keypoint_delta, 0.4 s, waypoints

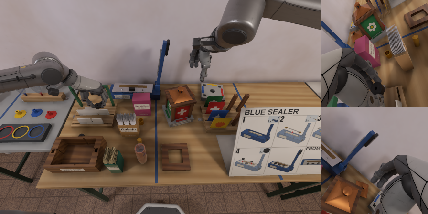R 136 332 446, 0 100 0, -15 0 99, 64, tips 12 11 134, 26 91 135, 7 91 136, -11 43 71. L -281 502 427, -10 99 -5, -93 -11 -35, 18, tips 16 -34 134, 25 -69 135, 6 -67 135, -11 -46 60. Base. Head 2 50. Camera 656, 0 77 64, 100 0 0

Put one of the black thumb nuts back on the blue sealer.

R500500500501500496500500505t500499500i500500500m500500500r500500499 L598487607520502498488498497t500481494i498511497m500507497r500500500 B500500500
